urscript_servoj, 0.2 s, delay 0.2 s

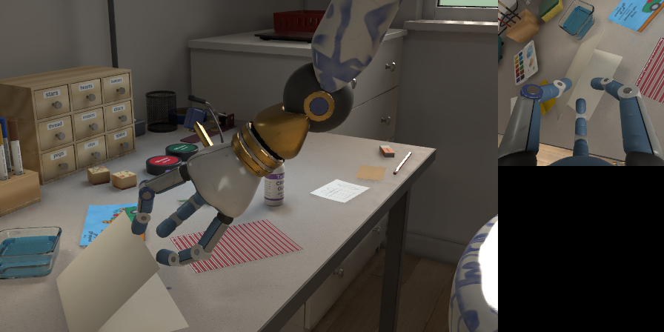R joints 81 16 6 141 -12 -23 161, 207 -446 90, 28 -67 -69, -61 43 -67, 35, tips 0 -25 147, 22 13 147, -22 12 147. Torso joints 409. Camera 669 -45 379, -82 -48 -32, -51 86 0
servoj([1.4107, 0.2707, 0.1104, 2.4571, -0.2035, -0.3991, 2.8099])
rq_move(193)
set_thumb([0.000, -0.025, 0.147])
set_index([0.022, 0.013, 0.147])
set_middle([-0.022, 0.012, 0.147])
set_torso([0.409])

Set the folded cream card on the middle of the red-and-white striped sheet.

servoj([1.4162, 0.4081, 0.1453, 2.3391, -0.1089, -0.4149, 2.7122])
rq_move(220)
set_thumb([0.000, -0.016, 0.147])
set_index([0.015, 0.009, 0.147])
set_middle([-0.015, 0.008, 0.147])
